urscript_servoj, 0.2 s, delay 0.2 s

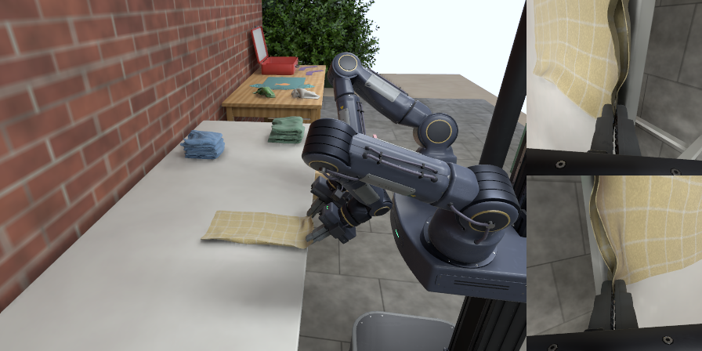R joints 4 57 28 130 -128 57 37, 421 -74 829, 55 1 -84, 84 2 55, 2. L joints -1 70 25 133 -144 81 56, 413 56 825, 74 0 -67, -67 -2 -74, 2. Torso joints 530. Base. Camera 379 878 1457, 18 -87 -46, -98 -19 -3
servoj([0.0714, 0.9984, 0.4862, 2.2711, -2.2364, 1.0000, 0.6542]) # right
rq_move(251) # right
servoj([-0.0249, 1.2153, 0.4329, 2.3288, -2.5151, 1.4155, 0.9785]) # left
rq_move(250) # left
set_torso([0.530])
set_base([0.000, 0.000, 0.0000])

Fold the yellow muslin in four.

servoj([0.0636, 0.9089, 0.4936, 2.1314, -1.7824, 0.7912, 0.2563]) # right
rq_move(255) # right
rq_move(255) # left
set_base([0.000, 0.000, 0.0001])
